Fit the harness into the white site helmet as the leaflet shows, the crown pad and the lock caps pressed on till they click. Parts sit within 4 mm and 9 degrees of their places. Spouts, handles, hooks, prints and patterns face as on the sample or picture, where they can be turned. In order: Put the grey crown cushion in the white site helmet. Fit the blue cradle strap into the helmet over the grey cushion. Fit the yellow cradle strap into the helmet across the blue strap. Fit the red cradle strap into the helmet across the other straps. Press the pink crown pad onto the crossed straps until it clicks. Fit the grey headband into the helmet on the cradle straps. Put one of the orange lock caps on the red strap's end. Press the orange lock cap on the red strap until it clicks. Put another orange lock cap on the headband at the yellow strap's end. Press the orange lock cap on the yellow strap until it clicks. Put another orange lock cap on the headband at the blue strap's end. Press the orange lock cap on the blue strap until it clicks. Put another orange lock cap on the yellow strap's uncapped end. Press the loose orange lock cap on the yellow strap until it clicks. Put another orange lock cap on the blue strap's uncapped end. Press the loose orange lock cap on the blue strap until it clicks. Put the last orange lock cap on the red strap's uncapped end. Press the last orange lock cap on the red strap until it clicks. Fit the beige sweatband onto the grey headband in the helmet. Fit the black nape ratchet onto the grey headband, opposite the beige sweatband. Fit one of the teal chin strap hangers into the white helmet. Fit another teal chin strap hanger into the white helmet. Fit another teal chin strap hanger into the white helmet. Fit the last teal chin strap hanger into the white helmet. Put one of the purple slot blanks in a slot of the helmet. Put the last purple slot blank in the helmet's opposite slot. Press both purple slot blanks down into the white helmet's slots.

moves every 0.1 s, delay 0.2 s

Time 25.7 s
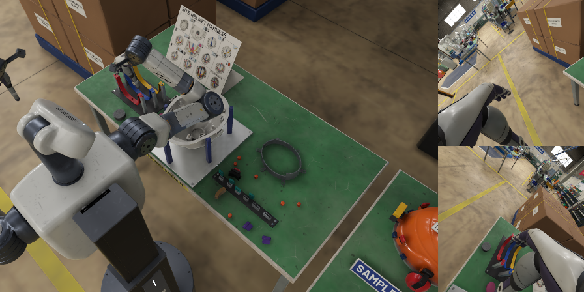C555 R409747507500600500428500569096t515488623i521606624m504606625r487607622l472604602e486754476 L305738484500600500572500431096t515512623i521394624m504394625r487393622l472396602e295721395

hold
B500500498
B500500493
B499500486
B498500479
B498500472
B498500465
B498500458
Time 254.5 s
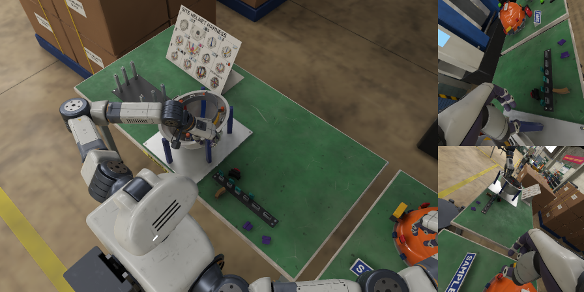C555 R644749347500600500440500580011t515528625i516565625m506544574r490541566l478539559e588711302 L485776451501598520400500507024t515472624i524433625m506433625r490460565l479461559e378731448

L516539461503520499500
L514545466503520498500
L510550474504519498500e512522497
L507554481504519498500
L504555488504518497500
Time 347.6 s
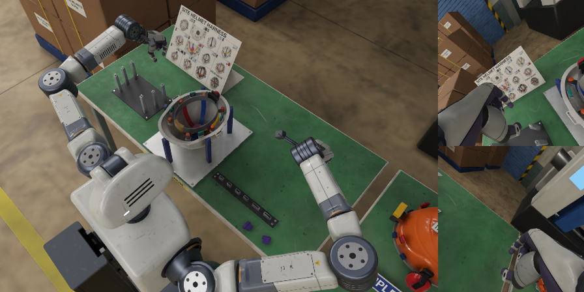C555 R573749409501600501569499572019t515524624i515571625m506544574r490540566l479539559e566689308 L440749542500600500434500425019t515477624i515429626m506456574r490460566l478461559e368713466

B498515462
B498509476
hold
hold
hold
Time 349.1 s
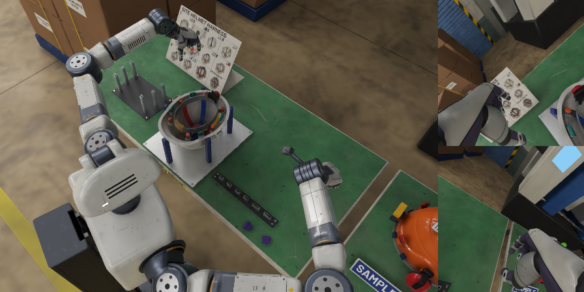C555 R576749392501600500581499559019t515524624i515571625m506544574r490540566l479539559e552689294 L467749545500600500422500437058t515502625i515401626m506456574r490460566l478461559e383713482

hold
R506500490 L503503490500505500500t500487501i500508501
R512500479 L507506480500510500500t500484501i500511502
R520500465 L511509467501515500500t500486499i500513501
R524500457 L514510460501519501500t500490493i500513492
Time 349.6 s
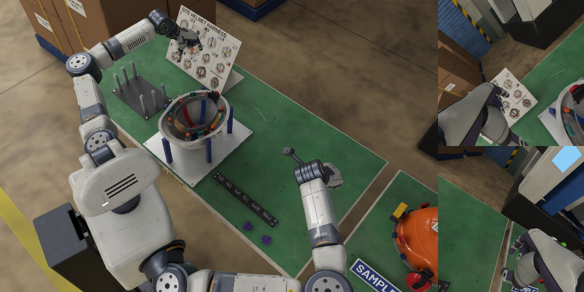C555 R577749390501600500580499559019t515524624i515571625m506544574r490540566l479539559e552690293 L468750543500600500420500440062t515505624i515400625m506456574r490460566l478461559e382713482

R528500452e489509460 L515512455501521501500t501489486i500511489
R528500452e488509463 L515513456501521501500t501490484i501511483
R528499452e487511464 L515513456500521500500t500496491i500503492
R528499452e487512467 L514513457500522500500t500497495i501503494
R528500452e486510470 L515513456500522500500t500499500i500500501
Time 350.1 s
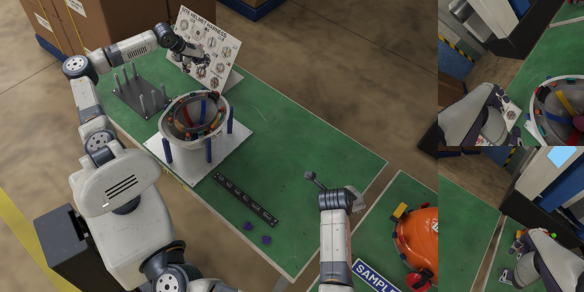C555 R590749369501600500581499559019t515524624i515571625m506544574r490540566l479539559e549694276 L475755524499600502405500468032t516486610i515421611m506456574r490460566l478461559e379714480

R528500452 L515513456501521500500t500495499i500504499m500500498r500500498l501500499
R527500454 L515513456501521500500t500499500i500501500m499500500r499500500l501500500
R525500457499500501500 L515513456500521500500t500497499i501504498m500500499r500500499l500500499
R520500466 L515513456500522500500t500495499i501506498m500500497r500500497l500500497
R514500477 L515513457500521500500t500492498i501507497
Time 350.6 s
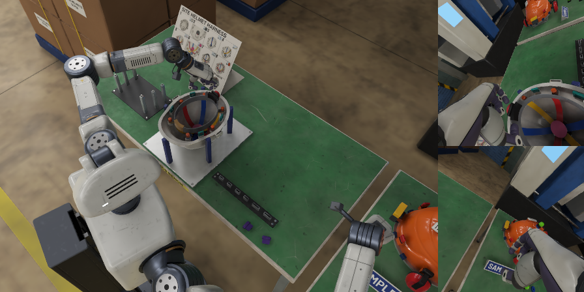C555 R603749346500600501580499559019t515524624i515571625m506544574r490540566l479539559e542700261 L482762503500600504400500504028t516482608i516423609m506456573r490460565l479461559e380715481

R507501488 L515513457501521499500t500503500i499497500m500500502r500500502l500500502
L515513457501521499500i499495500r500500502l500500502e517499505
L515513456501522499500r500500502e520498505
L514513457500521500500t500502500i500498500r500500501l500500501e523498506
L514513456500521500500e525500506
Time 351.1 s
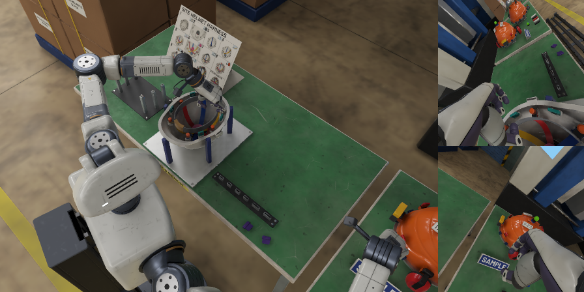C555 R608750338500600500580501559019t515524624i515571625m506544574r490540566l479539559e540702257 L490767484502600505407500536025t516481607i516425608m506456573r490460565l479461558e386715483

L515512457500521499500e527501506
L515512456501522499500e531500505
L515513456501521499500
L515513456501521499500
L515513456500521499500
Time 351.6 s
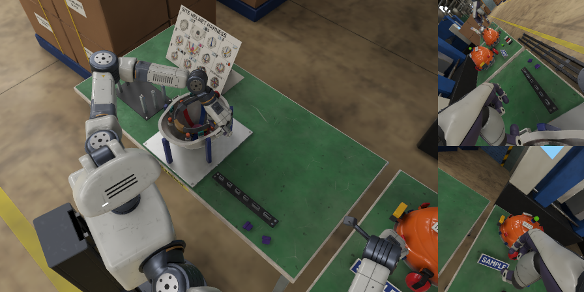C555 R608750338500600500580501559019t515524624i515571625m506544574r490540566l479539559e540702257 L498774460505600505428500570028t516483607i516423608m506456574r490460566l478461559e399715486

L515513456500521499500
L514513457500521500500
L514512457500521499500
L515512457500521499500e544507494
L515513456500521499500e547506491
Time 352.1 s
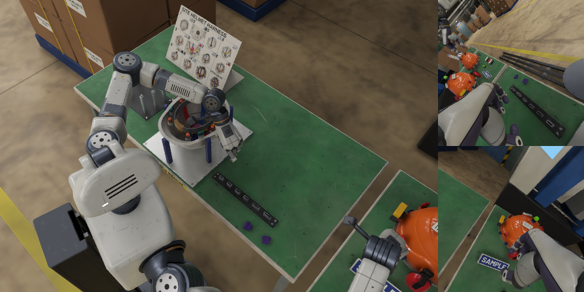C555 R608749338500600500580500559019t515524624i515571625m506544574r490540566l479539559e540703257 L505780441507600504454500589028t516483607i516423608m506456574r490460566l478461559e417717488

L515514456500522499500e548508488
L514515457500521499500e547511485
L514515458500521499500e545512483
L514518459500521499500e544515480
L514521460500522498500e544518476
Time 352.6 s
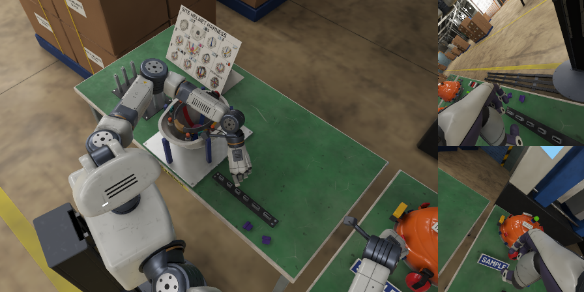C555 R608750338500600500580501559019t515524624i515571625m506544574r490540566l479539559e540702257 L513787418510600501491500600028t516483607i516423608m506456574r490460566l478461559e440721483

L514525461500521498500e541519474
L512529464500521499500e539521471
L511533469499521499500e535522470
L509537472499521499500
L508541478499521499500
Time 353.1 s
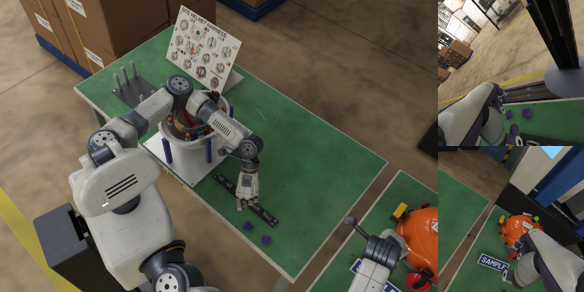C555 R608749338500600500580500559019t515524624i515571625m506544574r490540566l479539559e540702257 L520799399511599497527500596028t516483607i516423608m506456574r490460566l478461559e461730472

L506543482500521499500
L504544489500521499500
L502543493500519499500e515522471
L501536497500514499500e511517477
L501528499500509499500e506512484
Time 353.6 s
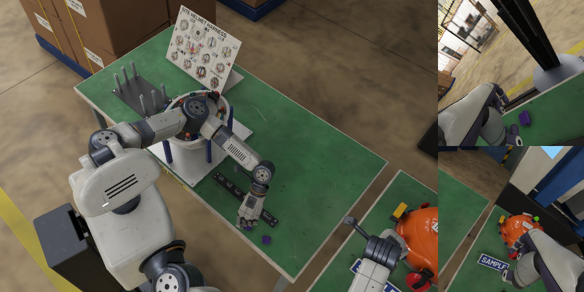C555 R608750338500600500580501559019t515524624i515571625m506544574r490540566l479539559e540702257 L524817390511599492556500583028t516483607i516423608m506456574r490460566l478461559e474743457

L501515500
L500506501
L500500501
L500500501500500500500
L500500500
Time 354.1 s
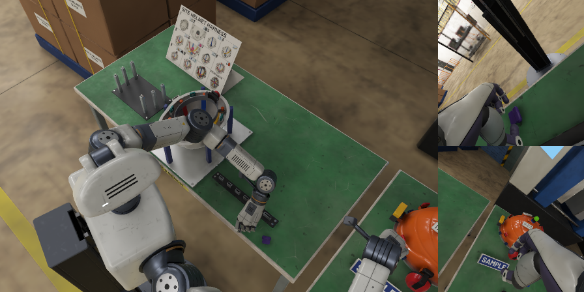C555 R608749338500600500580500559019t515524624i515571625m506544574r490540566l479539559e540702257 L524829390510599491568500574028t516483607i516423608m506456574r490460566l478461559e477748450

hold
L500502500
L500507500
L500511500
L500511500
L500508500
hold
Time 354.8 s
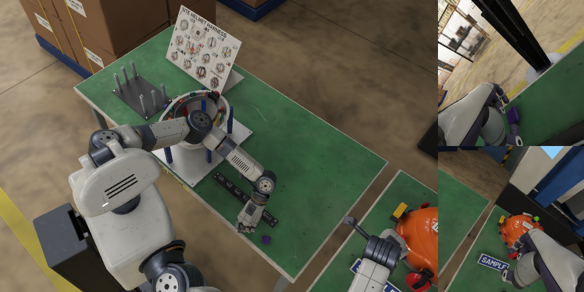C555 R608749338500600500580500559019t515524624i515571625m506544574r490540566l479539559e540702257 L524831390510599491568500574028t516483607i516423608m506456574r490460566l478461559e477750449

L500501499
hold
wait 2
L500501500
hold
L500502500
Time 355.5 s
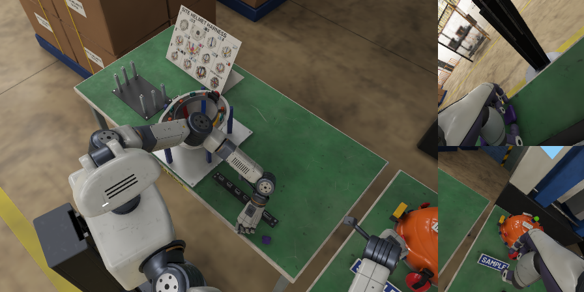C555 R608749338500600500580500559019t515524624i515571625m506544574r490540566l479539559e540702257 L524833390510599491568500574028t516483607i516423608m506456574r490460566l478461559e477751448

hold
L500502500
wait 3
Lt501494499i500505500
hold
hold
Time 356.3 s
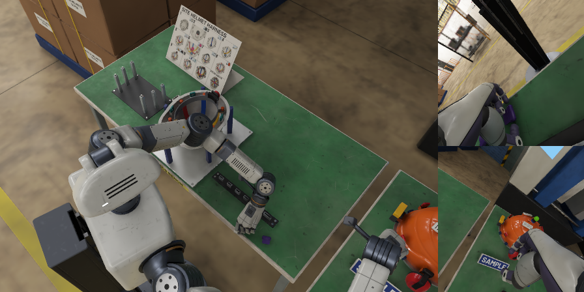C555 R608749338500600500580500559019t515524624i515571625m506544574r490540566l479539559e540702257 L524834390510599490568500574028t516483607i516423607m506456574r490460566l478461559e476752448

Lt500498500i500504500
Li501504500
Lt500501501i501504501
Lt500502500i500501500
Lt500499499i500502500m500500498r500500498l501500499
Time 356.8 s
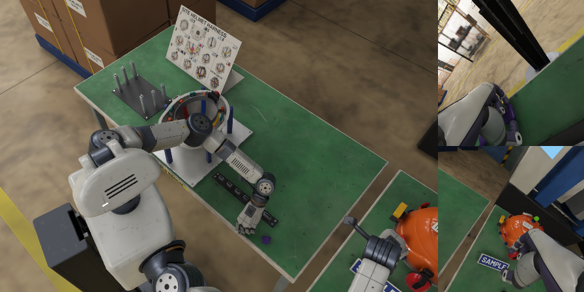C555 R608749338500600500580500559019t515524624i515571625m506544574r490540566l479539559e540702257 L524834390510599491568500574020t517477606i517429607m506456574r490460566l478461559e476752448

L501502501t500497499i500502499m500500497r500500497l501500497
Lt500496499i500504499m500500497
L500501500m500500497r500500497l501500497
Lm500500497r500500497l500500498
Lm500500497r500500497l500500498
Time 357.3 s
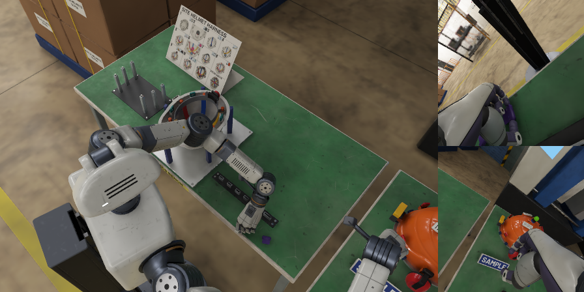C555 R608749338500600500580500559019t515524624i515571625m506544574r490540566l479539559e540702257 L524834390510599491568500574018t517477606i517431607m506456571r490460564l479461557e477752448

Lm500500497r500500497l500500498
Lm500500497r500499498l500499498
hold
Lm500499498r500499499l500499499
hold
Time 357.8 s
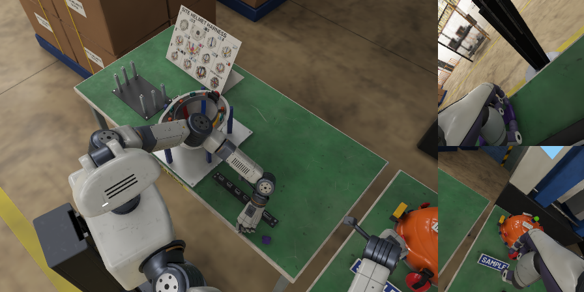C555 R608749338500600500580500559019t515524624i515571625m506544574r490540566l479539559e540702257 L524834390510599491568500574018t517476606i517431607m506456566r490460559l479460553e476752448

Lr499499499l500499499
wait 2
L500498500
L500494500
L500490500
L500489500
L500489499
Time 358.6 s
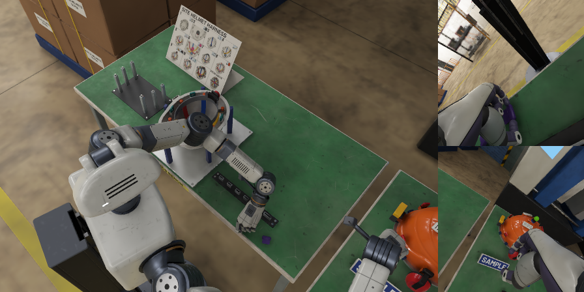C555 R608750338500600500580500559019t515524624i515571625m506544574r490540566l479539559e540702257 L524833390510599491568500574018t517476606i517431607m506455565r490459558l478459552e476751448

L500490500
hold
hold
L500500500
hold
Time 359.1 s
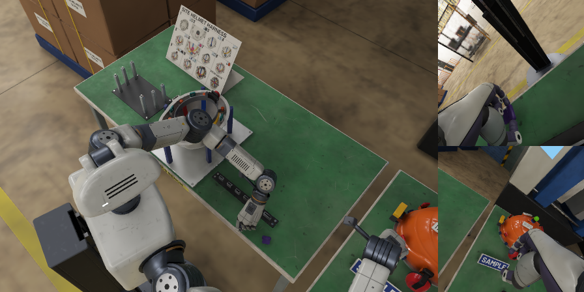C555 R608749338500600500580500559019t515524624i515571625m506544574r490540566l479539559e540702257 L524828390510599491568500574018t517476606i517431607m506455565r490459558l478459552e476749450

hold
L500491499501497501500
L500481499502493503500
L501470500504487505500e501480511
L501465501505484506500e502476512
L501462504505482507500i501505499r500499499e500474514
L501461506505481508500
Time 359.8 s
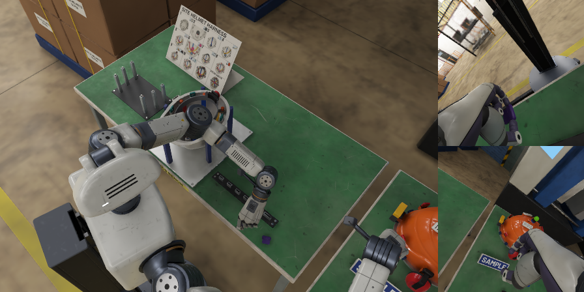C555 R608749338500600500580500559019t515524624i515571625m506544574r490540566l479539559e540702257 L524820390507600495559500581018t517476606i517431607m506455565r490459558l478459552e476746452

L501462510504481509500
L501463512503482509500
L501465517503482509500
L501467520503482509500e490479516
L500469524502481510500e488479517
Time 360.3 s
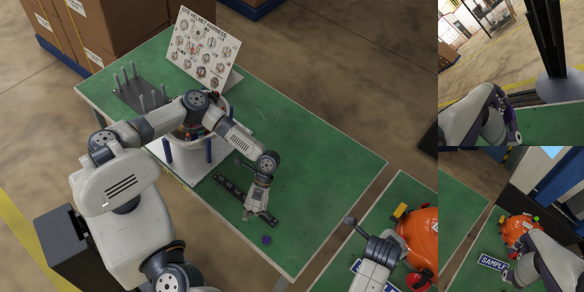C555 R608749338500600500580500559019t515524624i515571625m506544574r490540566l479539559e540702257 L524804394495600502534500594018t517476606i517431608m506455565r490458557l478459552e475734459

L500470528501481510500e487479517
L500474532501482510500e484485517
L499477534500482509500e483487517
L499480536500482509500
L498482539499481510500
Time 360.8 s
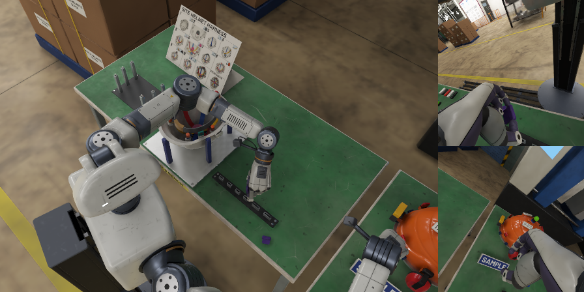C555 R608749338500600500580500559019t515524624i515571625m506544574r490540566l479539559e540702257 L523789406478598501504500600018t517476606i517431608m506455565r490458557l478459552e469725467

L498485540499482510500
L496488541498482510500
L496491541498482509500
L494492541497481509500e477496514
L493493541497481508500e479496513
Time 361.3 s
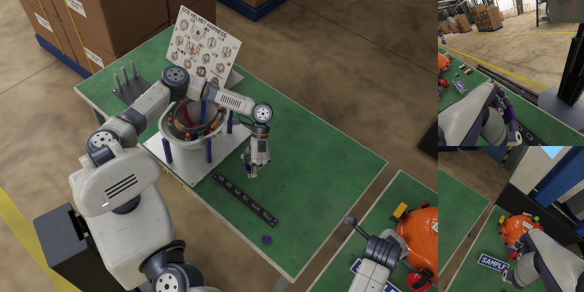C555 R608749338500600500580500559019t515524624i515571625m506544574r490540566l479539559e540702257 L521780424465593490473500596018t517476606i517431608m506455565r490458557l478459552e459721475

L492493541496482508500e477497512
L491494540495482508500e477501511
L490493539495482508500e478501510
L488494539495482508500e476501510
L487493538494482508500e476500509
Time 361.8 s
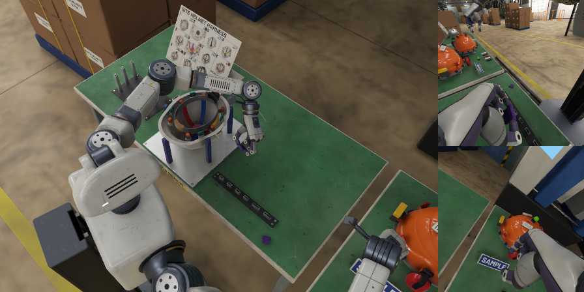C555 R608749338500600500580500559019t515524624i515571625m506544574r490540566l479539559e540702257 L517776445458585469442501581018t517476606i517431608m506455565r490458557l478459552e447720481

R500500500 L485494538493481507500e472500509
L484493537493481506500e473502509
R500500500e500498500 L482494536493482506500e471508508
L480494536493482506500
L479493535492482505500
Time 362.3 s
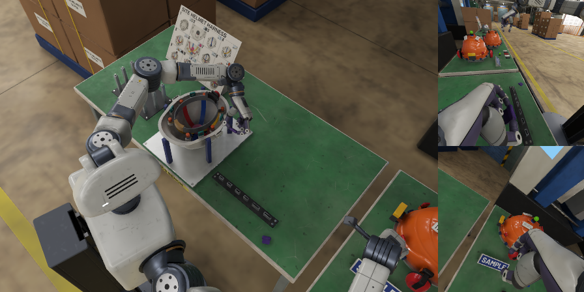C555 R608750338500600500580500559019t515524624i515571625m506544574r490540566l479539559e540702257 L509772462461576447420500559018t517476606i517431608m506455565r490458557l478459552e435721485

L477494534492482504500e466509504
L476493533491482504500
L475494532491482503500
L474494532491481503500e463505500
L473494531491481502500e463504499
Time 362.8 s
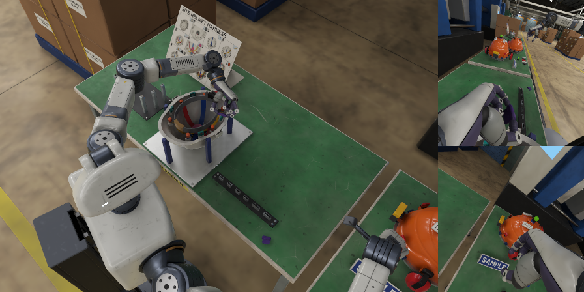C555 R608749338500600500580500559019t515524624i515571625m506544574r490540566l479539559e540702257 L499768478475564428405500532018t517476606i517431608m506455565r490458557l478459552e419725487

L471494530491482502500e462505496
L469493529491482501500
L468494528490482500500
L468495527490482500500
L471497524492484500500
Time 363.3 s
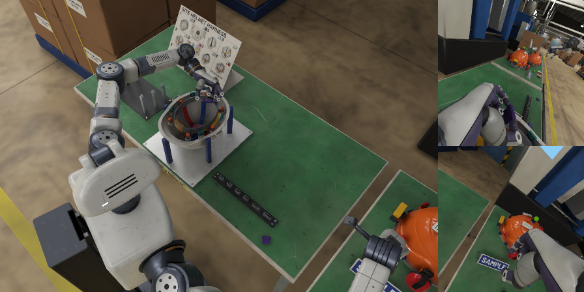C555 R608749338500600500580500559019t515524624i515571625m506544574r490540566l479539559e540702257 L486765492499552415400500501018t517476606i517431608m506455565r490458557l478459552e401727486

L474498520493486499500
L477499517494488499500e477502493
L479500515494489499500e478506492
L481501514495490499500e481510492
L482502513495491498500e483509492
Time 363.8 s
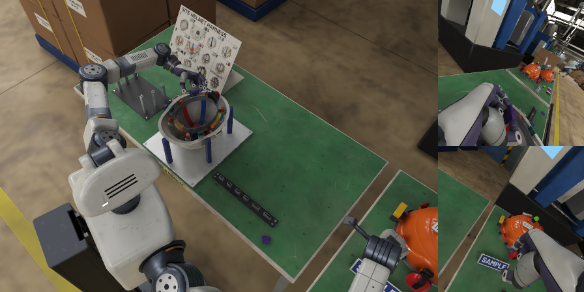C555 R608749338500600500580500559019t515524624i515571625m506544574r490540566l479539559e540702257 L474763501520541411402500478018t517476606i517431608m506455565r490458557l478459552e387725483

L482502513496491499500e484510492
L482503512496491499500e484513491
L482505512496491498500e484513490
L481507512495491498500e485512490
L481508513495490498500e486513490
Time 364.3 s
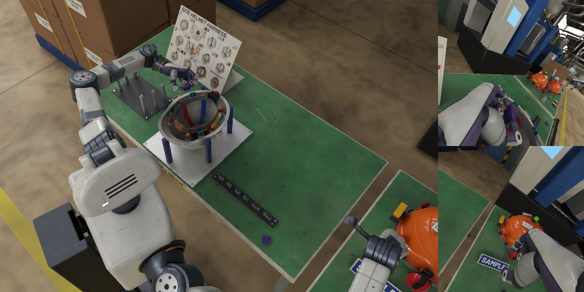C555 R608749338500600500580500559019t515524624i515571625m506544574r490540566l479539559e540702257 L465764508536533413408500461018t517476606i517431608m506455565r490458557l478459552e378730479

L478514514494487497500e483520486
L476523515493484495500e482530481
L478530512492482495500e483539477
L484533508493483495500e487544473
L491529503495487496500e493541475
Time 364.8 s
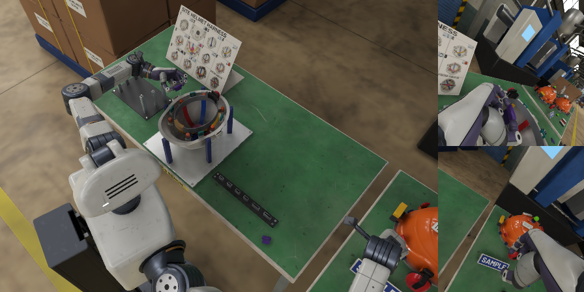C555 R608750338500600500580500559019t515524624i515571625m506544574r490540566l479539559e540702257 L456769514553524419416500445018t517476606i517431608m506455565r490458557l478459552e371739472

L497522501496491497500e498532480
L500512500498495498500
hold
hold
hold
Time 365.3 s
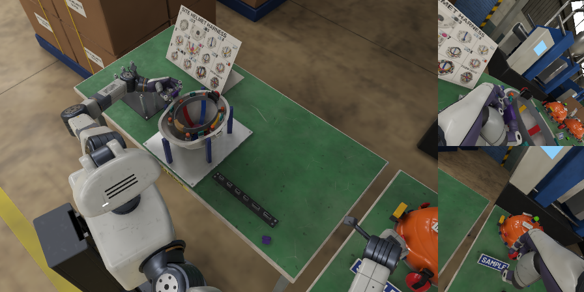C555 R608749338500600500580500559019t515524624i515571625m506544574r490540566l479539559e540702257 L452781516570514430429500429018t517476606i517431608m506455565r490458557l478459552e368755462

L500501500
L500503501
L500505502500500501500e505506500
L500506502e506508499
L499507501e505508498
L500506500e504507499
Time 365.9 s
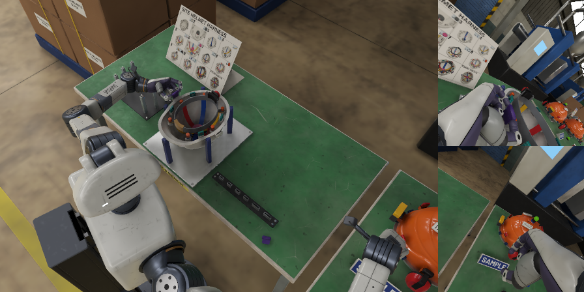C555 R608749338500600500580500559019t515524624i515571625m506544574r490540566l479539559e540702257 L452782517570514430429500429018t517476606i517431608m506455565r490458557l478459552e368756462

hold
L500502500
hold
hold
Lt499498500i501506498
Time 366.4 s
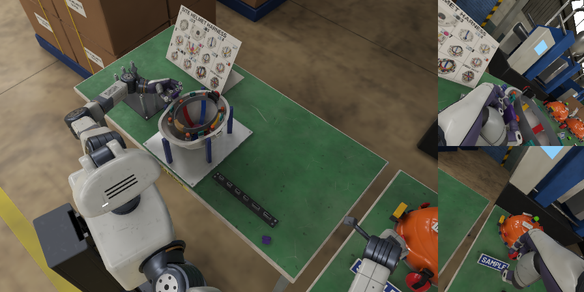C555 R608749338500600500580500559019t515524624i515571625m506544574r490540566l479539559e540702257 L452784517570514430429500429018t517476606i517431608m506455565r490458557l478459552e370759461

Lt499495499i501509496
L500502500t500491497i502512494m500500499e502505498
L500503500e503507497
L500504499t500489497i502513495m500500498r500499499l500500499e504509496
L500505499e504508497
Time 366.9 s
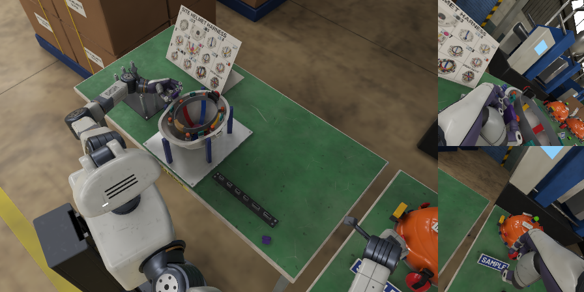C555 R608749338500600500580500559019t515524624i515571625m506544574r490540566l479539559e540702257 L452784517570514430429500429018t518476607i518432607m506455564r490458557l478459552e370759461

L500506500e505508497
L500506500e504508497
L500507499e504508496
L499507499e503507497
L499508499
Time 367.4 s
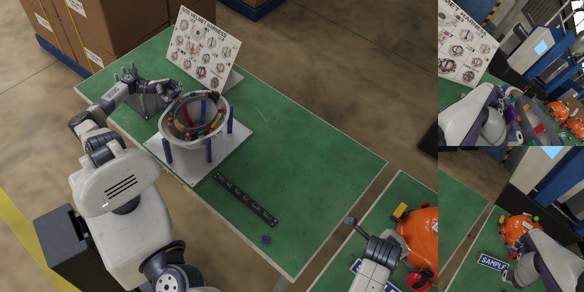C555 R608749338500600500580500559019t515524624i515571625m506544574r490540566l479539559e540702257 L452785517570514430429500429018t519477607i518432607m506455563r490457556l478459551e372763460

L500508499
L500509499
L500509499t497489496r500500499
L499510498
L499511498
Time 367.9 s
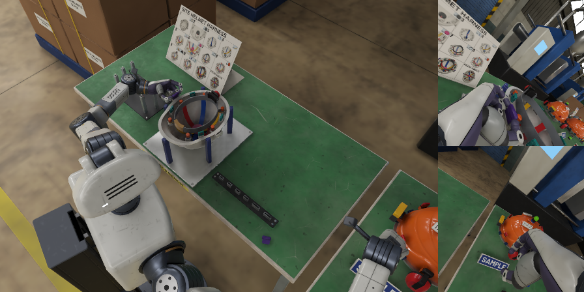C555 R608749338500600500580500559019t515524624i515571625m506544574r490540566l479539559e540702257 L452786517570514430429500429018t520477607i518432607m506455563r490457556l478459551e373765460

L499511498
L500499500
hold
L501497500500500500500
hold
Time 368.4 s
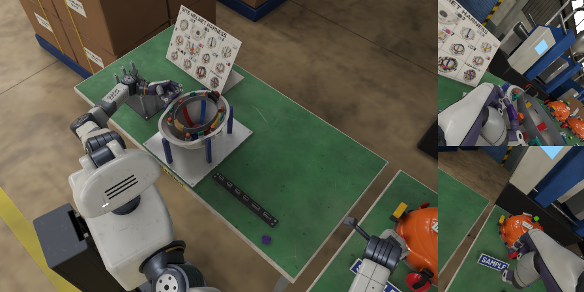C555 R608749338500600500580500559019t515524624i515571625m506544574r490540566l479539559e540702257 L452787517570515430429500429018t518477607i517432608m506455563r490457556l478459551e374765459

hold
L500500500
Rt500498501i500502501
Rt500491502i500510502
Rt500479502i500520501
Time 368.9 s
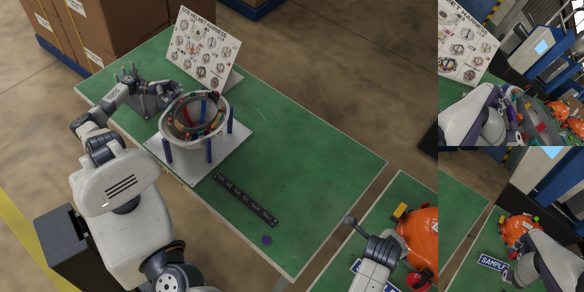C555 R608749338500600500580500559019t515524624i515571625m506544574r490540566l479539559e540702257 L452786517570515430429500429018t517477607i517432608m506455563r490457556l478459551e373765459

Rt500472499i500529498
Rt500473497i500525497
hold
hold
hold
